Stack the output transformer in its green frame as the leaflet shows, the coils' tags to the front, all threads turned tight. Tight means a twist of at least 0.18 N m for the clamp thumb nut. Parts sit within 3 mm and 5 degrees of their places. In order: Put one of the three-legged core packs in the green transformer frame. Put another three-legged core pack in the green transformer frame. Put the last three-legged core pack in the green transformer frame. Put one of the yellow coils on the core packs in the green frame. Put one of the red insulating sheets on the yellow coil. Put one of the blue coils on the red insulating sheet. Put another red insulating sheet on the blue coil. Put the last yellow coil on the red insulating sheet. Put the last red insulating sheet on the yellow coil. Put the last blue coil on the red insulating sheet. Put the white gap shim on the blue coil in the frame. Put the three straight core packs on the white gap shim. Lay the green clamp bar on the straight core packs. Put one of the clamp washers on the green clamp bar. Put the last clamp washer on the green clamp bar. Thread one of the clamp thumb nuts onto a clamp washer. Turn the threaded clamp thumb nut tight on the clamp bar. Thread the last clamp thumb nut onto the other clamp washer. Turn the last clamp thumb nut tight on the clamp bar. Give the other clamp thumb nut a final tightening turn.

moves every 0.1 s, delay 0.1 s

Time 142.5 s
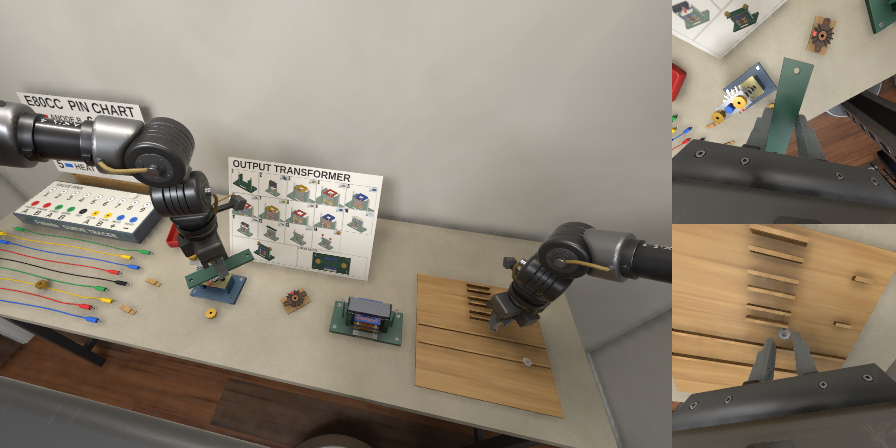C548 R597676325500600500598500522024e627569288 L440638339500600500547500412033e389543331

L562510492500516499500e559507527
L561511492500516499500e562510522
L561511492500516500500e562509519
L562512492500516500500e563510515
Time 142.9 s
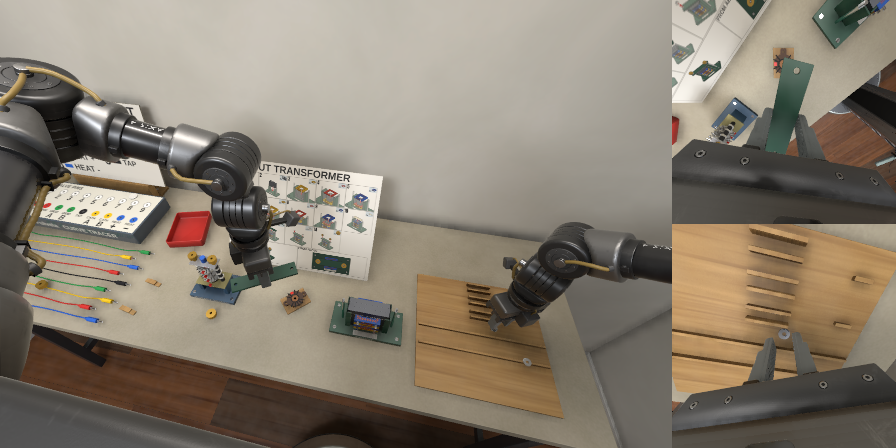C548 R597676325500600500598500522024e627569288 L463641337500600500527500404033e412546341

L563511492500516500500e564510511
L562513491500516500500e564513506
L562512492500516499500e563509501
L561512492500516499500
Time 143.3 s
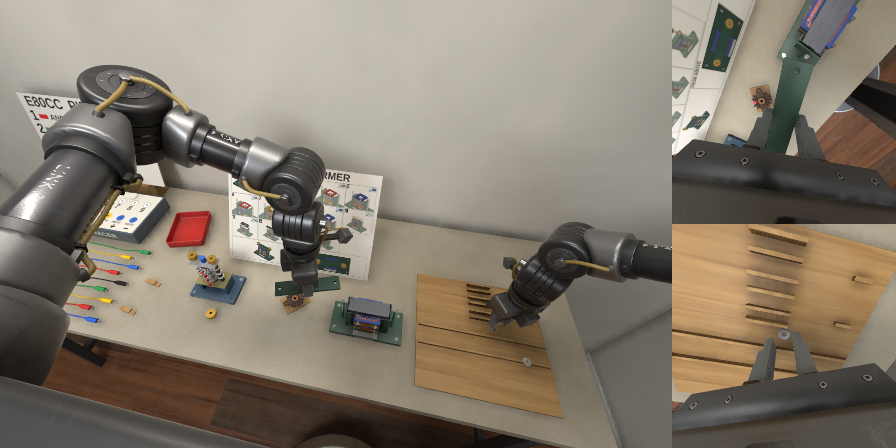C548 R597677325500600500598500522024e627569288 L487647333500600499506499400033e437551343

L559512493501515499500
L554511492501514500500
L545510494501512500500
L534509495500509500500
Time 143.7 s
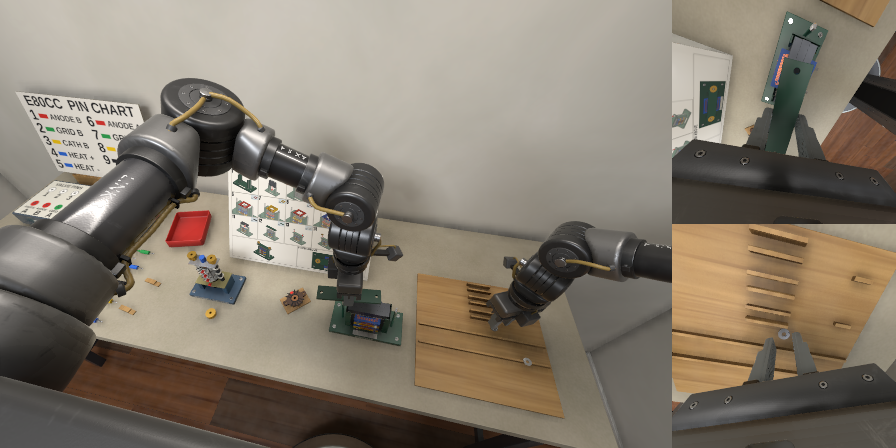C548 R597676325500600500598500522024e627569288 L509651331500600500486500401033e458554340

L520509498500505499500
L509507499
L502504500500501500500
hold
